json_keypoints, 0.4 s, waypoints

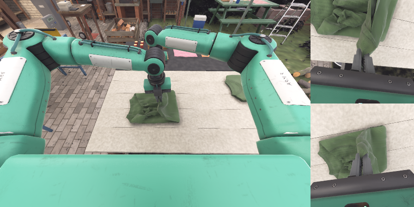R 655 -19 221, 0 -11 -99, 1 -99 11, 4. L 450 -19 221, 0 -10 -99, 0 -99 10, 5. Base. Head 0 54. Camera 130 0 631, 58 0 -81, 0 -100 0
{"right": {"points": [654.9, -5.9, 340.3, 654.5, -7.1, 219.7, 654.6, -31.2, 222.4]}, "left": {"points": [449.9, -6.7, 340.1, 449.8, -31.4, 222.0, 449.8, -6.9, 219.5]}, "base": [0.0, 0.0, 0.000], "head": [0.001, 0.943]}

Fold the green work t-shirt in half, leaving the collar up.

{"right": {"points": [652.4, 22.1, 321.0, 652.2, 14.7, 200.8, 652.3, -5.1, 203.7]}, "left": {"points": [447.9, 21.0, 320.4, 447.7, -5.4, 202.9, 447.6, 14.4, 200.2]}, "base": [0.0, -0.1, 0.000], "head": [0.000, 0.941]}
